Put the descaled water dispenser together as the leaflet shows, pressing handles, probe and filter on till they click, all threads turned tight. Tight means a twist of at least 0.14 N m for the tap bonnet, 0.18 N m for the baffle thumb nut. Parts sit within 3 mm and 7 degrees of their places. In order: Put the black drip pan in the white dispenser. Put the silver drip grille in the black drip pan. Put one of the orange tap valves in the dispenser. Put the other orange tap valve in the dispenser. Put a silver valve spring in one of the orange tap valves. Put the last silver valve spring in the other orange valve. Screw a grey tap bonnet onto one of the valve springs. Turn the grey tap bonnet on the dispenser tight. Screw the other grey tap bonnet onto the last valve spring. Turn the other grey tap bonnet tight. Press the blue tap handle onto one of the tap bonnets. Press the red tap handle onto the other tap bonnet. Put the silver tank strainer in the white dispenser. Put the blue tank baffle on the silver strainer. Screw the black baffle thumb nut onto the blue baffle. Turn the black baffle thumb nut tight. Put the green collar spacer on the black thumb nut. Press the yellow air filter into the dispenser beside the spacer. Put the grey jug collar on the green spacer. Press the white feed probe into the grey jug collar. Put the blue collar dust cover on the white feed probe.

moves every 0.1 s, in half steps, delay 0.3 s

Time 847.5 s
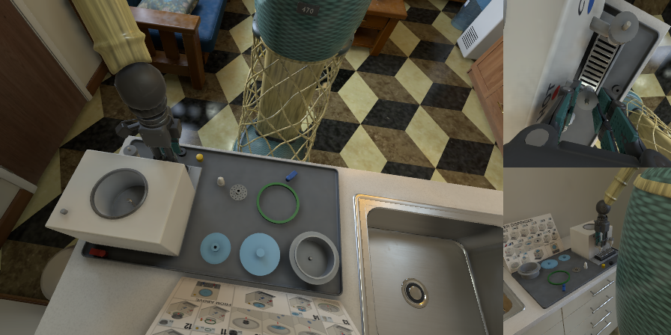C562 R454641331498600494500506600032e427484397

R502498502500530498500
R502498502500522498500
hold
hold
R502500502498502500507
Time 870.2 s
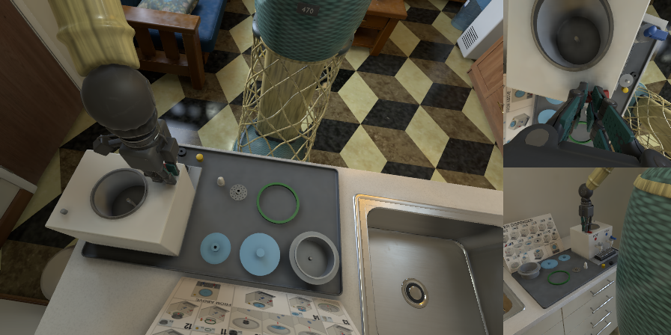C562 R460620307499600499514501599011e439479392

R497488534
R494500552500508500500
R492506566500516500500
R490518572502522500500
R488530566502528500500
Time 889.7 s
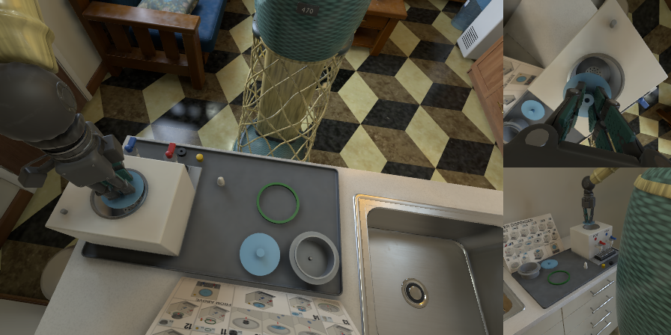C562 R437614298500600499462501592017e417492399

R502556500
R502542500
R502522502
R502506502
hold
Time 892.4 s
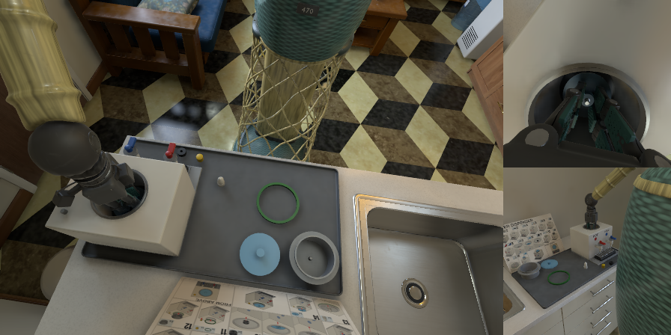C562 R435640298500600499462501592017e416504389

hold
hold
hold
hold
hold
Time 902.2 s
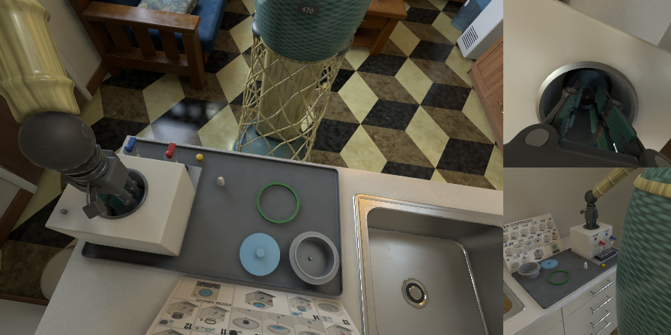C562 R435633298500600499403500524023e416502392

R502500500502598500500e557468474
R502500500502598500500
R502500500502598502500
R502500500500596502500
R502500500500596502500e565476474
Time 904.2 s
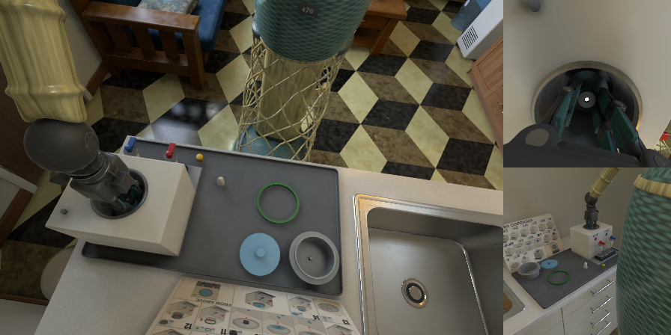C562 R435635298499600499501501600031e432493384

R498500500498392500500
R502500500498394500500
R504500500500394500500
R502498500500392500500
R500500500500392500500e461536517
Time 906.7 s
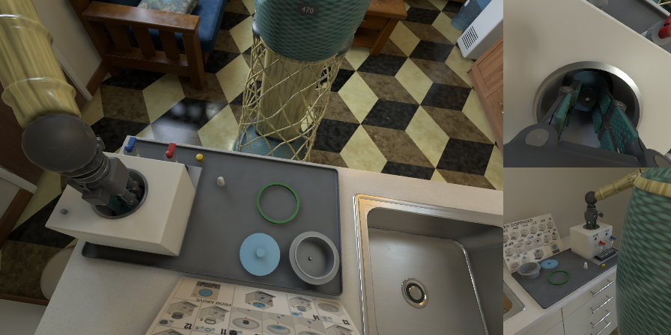C562 R435635298500600499599500512031e393532402

hold
R502500500500500500490
R502500500
hold
hold
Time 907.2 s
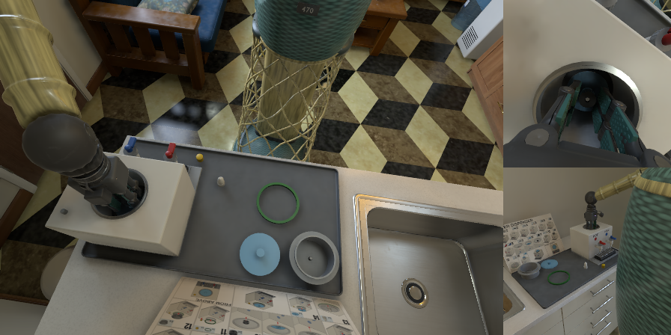C562 R435635298500600499599500512031e393532402

R500498500500510500500
R500500500500548500500
R500500500500584502500
R502500500500600500500
R502500500500604500500
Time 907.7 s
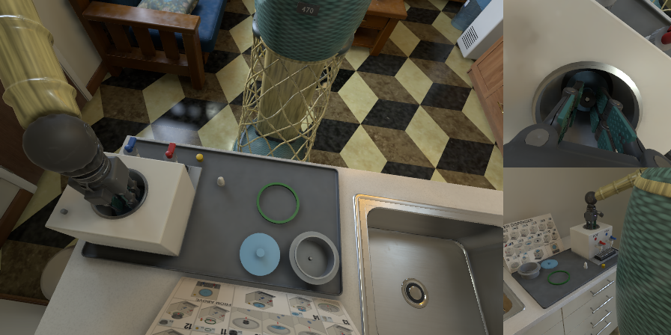C562 R436635298500600499600500510023e393532402

R500500500500602500500
R500500500500602500500
R502500500500602500500e518472491
R502500500500602500500
R502500500500604500500
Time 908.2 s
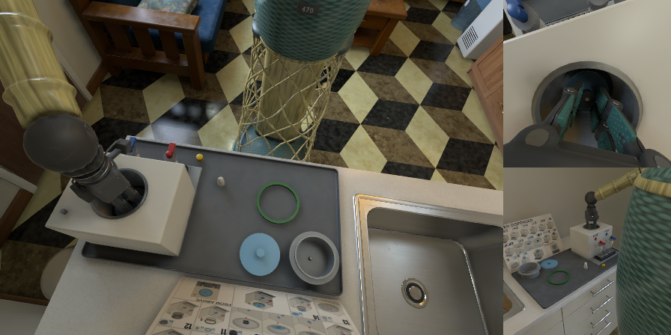C562 R435635298500600499570499429023e395527401

R502500500500606500500
R502500500500608500500
R502500500500608500500
R502500500500608500500e528466485
R502500500500608500500
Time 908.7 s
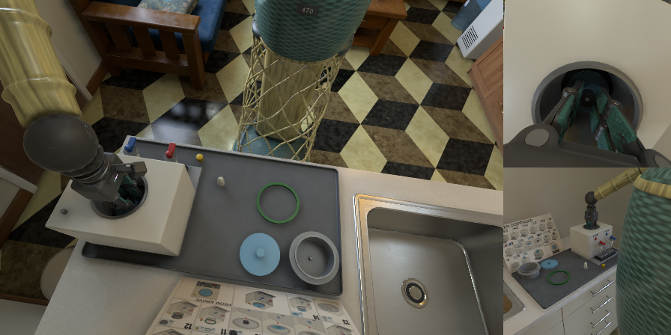C562 R435635298500600499471499404023e401519398

R502500500500608500500
R502500500502608500500
R502500500502608500500e539462481
R502500500500608500500
R502500500500606502500
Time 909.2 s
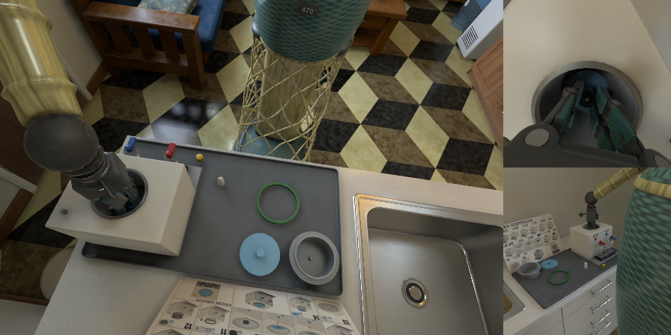C562 R435636298500600499403499475023e408510394

R502500500500606500500
R502500500500608500500e553460476
R502500500502608500500
R502500500502608502500
R502500500502608502500e565466472
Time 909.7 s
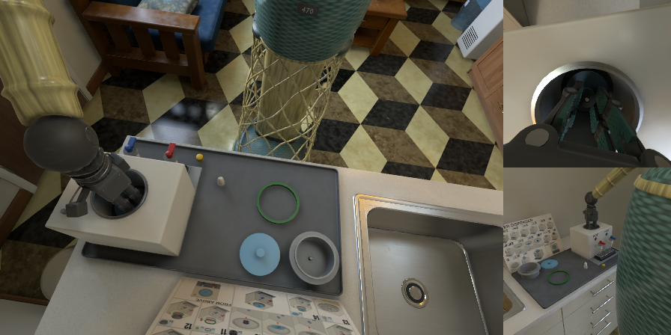C562 R435636298500600499428501569023e420500389

R502500500500608500500
R502500500500606500500
R502500500502606502500e573474470
R502500500502606502508
R502500500502576502500
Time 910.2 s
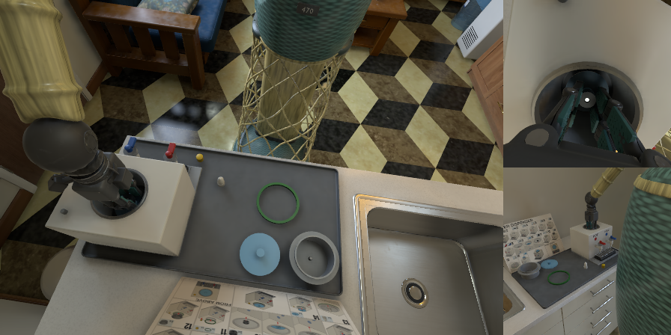C562 R435636298500600498521501598023e436491382

R500498500500532500500
R498498502500506500500
R498500502500498500500
R502500500500466500500
R504498500500422500500e457512517
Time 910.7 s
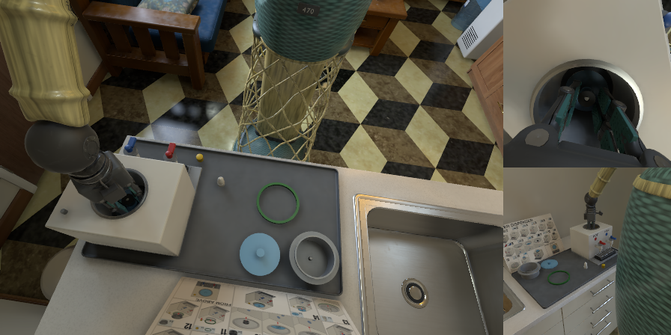C562 R436636298500600499576501565031e446488378

R500498500500398500500
R498500500500394500500
R500500500500394500500
R502500500500392500500e439528526
R502500500500392500500
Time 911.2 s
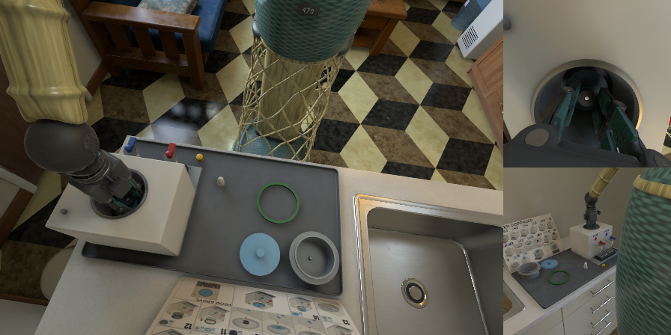C562 R436635298500600499527501596031e434492383

R502500500500394500500
R500500500498394498500e445536526
R500500500500392498500
R500500502500392500500
R502498500500394500500
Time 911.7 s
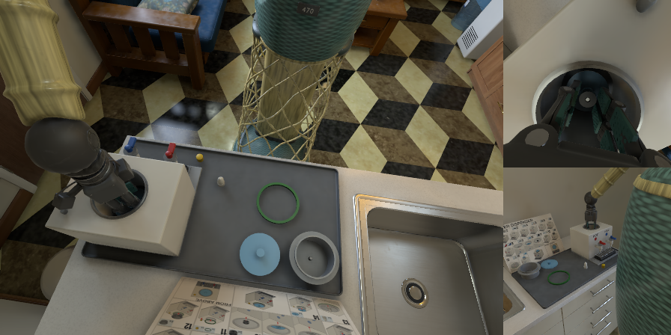C562 R436635298499600500441500580031e421499388

R502500500500394500500e461536517
R502500500500392500500
R502500500500392500500
R500500500500394498500e470534515
R500500500500394498500
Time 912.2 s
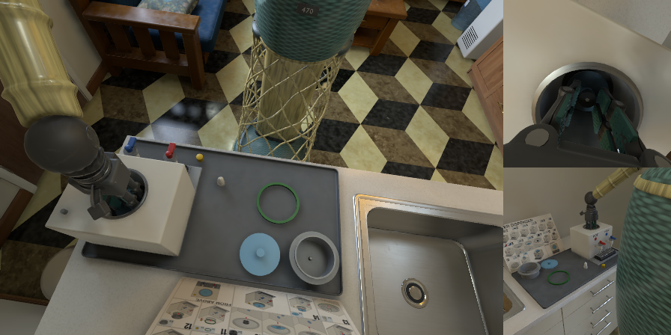C562 R435635298499600499402499482031e407511395

R500500500500392500500
R502498500500392500500
R502500500500392500500
R502500500500394500500
R502500502500396500500
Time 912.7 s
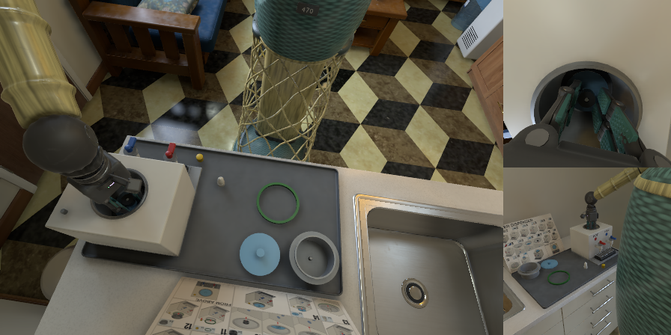C562 R435636298499600499464499407031e399520398

R502498500500398500500e488520506
R502500500500398500500
R500500500500398500500
R500500500500398500500
R502498500500398500500
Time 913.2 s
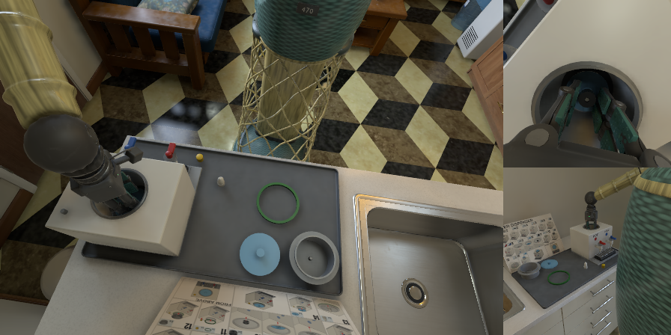C562 R436636298500600499558500418031e395527400

R502498500500398500500
R502500500500414500500
R502500502500452500500
hold
hold
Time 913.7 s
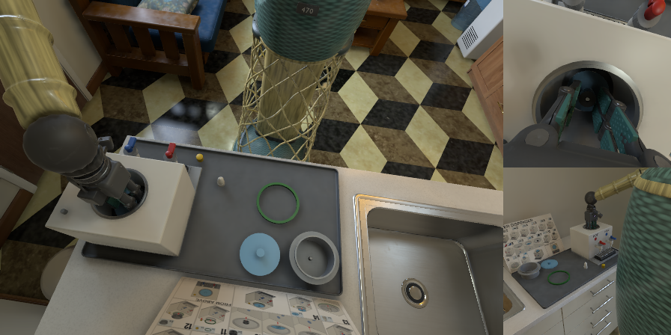C562 R436636298500600499600500499031e393532402

hold
R500500500500500500490
hold
hold
hold
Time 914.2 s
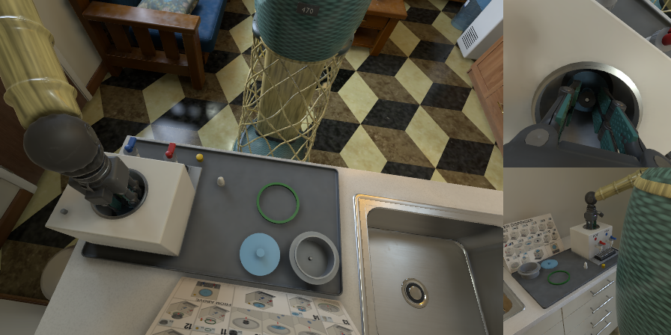C562 R435636298500600499599500513030e392533402

R500500500500516500500
R500500500500556500500
R502500500500590500500
R502500500500602500500
R500500500500604500500e514474492
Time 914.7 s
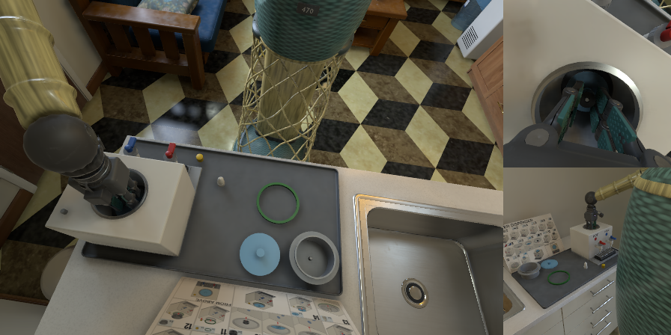C562 R436636298500600499600500502023e392533402

R500500500500602500500
R500500500500602500500
R500500500500602500500
R500500500500604500500
R500500500500606500500
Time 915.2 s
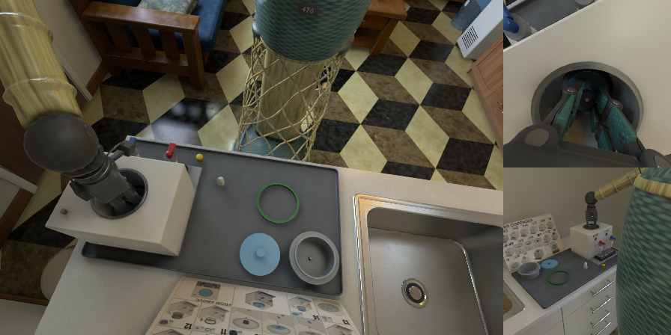C562 R436636298500600499560499420023e395527401

R502500500500606500500
R502500500500606500500e524468487
R502500500502608500500
R502500500502608500500
R502500500500608500500
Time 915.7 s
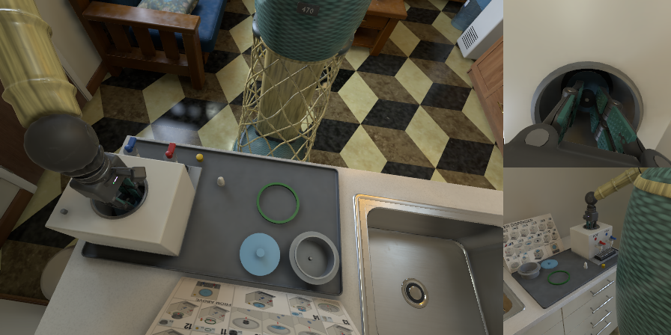C562 R436636298500600499457499410023e400519398

R502500500500608502500
R502500500500608500500e536462483
R502500500500608500500
R502500500500608500500
R502500500502606500500
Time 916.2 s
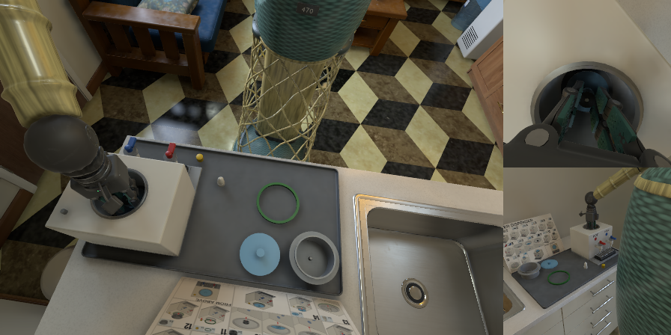C562 R435636298500600499401500489023e408510394

R502500500502606500500e549462477
R502500500500608502500
R502500500500608502500
R502500500502608500500
R502500500502608500500e563466470
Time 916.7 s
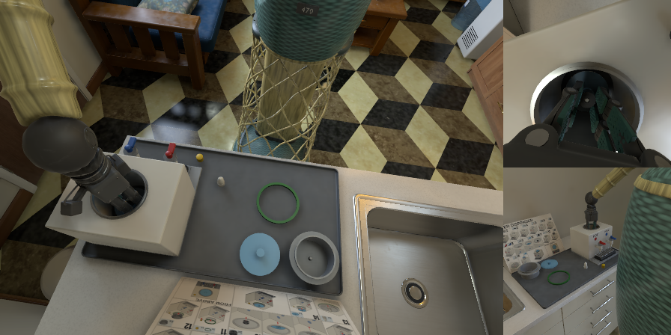C562 R435636298500600499438501579023e420500389

R502500500502608502500
R502500500502606502500
R502500500502606502500
R502500500500602500508
R502500500500566500500
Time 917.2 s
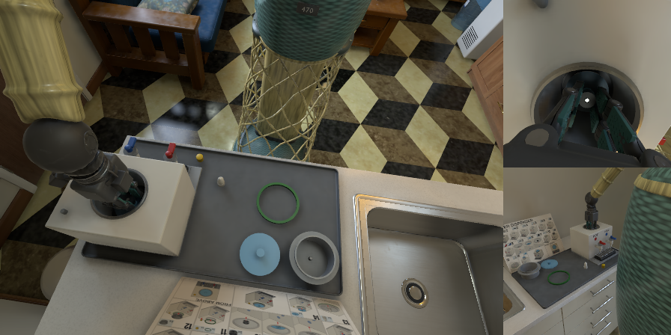C562 R435636298500600499525501597023e432493384

R502498500502524502500
R500498502502504502500
R500500502500496500500e506500498
R500500500500458500500
R500498500500416500500
